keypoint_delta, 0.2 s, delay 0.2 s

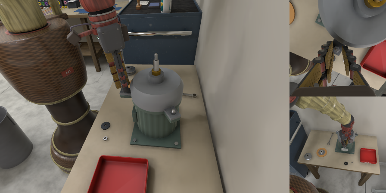R -85 283 388, 9 100 -1, 39 -5 -92, 20. Camera 1191, -4 66 75, 100 6 0

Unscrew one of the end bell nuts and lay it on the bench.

R500505503513500493489502505
